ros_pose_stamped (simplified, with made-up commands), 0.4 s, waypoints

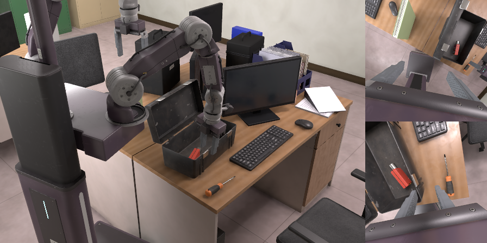R 334 -367 165, 8 11 -99, -29 -95 -13, 47. L 344 -19 495, 0 0 -100, 0 -100 0, 110. Camera -819 -897 1058, 75 42 -52, 48 -88 -1
right_pose: {position: {x: 0.3338, y: -0.3671, z: 0.1654}, orientation: {x: -0.987, y: 0.147, z: -0.031, w: 0.061}}
right_gripper: {position: 0.0468}
left_pose: {position: {x: 0.3440, y: -0.0187, z: 0.4950}, orientation: {x: -1.000, y: 0.000, z: 0.001, w: 0.001}}
left_gripper: {position: 0.1100}

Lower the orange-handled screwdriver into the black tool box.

right_pose: {position: {x: 0.2779, y: -0.4178, z: 0.0919}, orientation: {x: -0.987, y: 0.155, z: 0.008, w: -0.049}}
left_pose: {position: {x: 0.3441, y: -0.0185, z: 0.4950}, orientation: {x: -1.000, y: 0.000, z: 0.000, w: 0.001}}
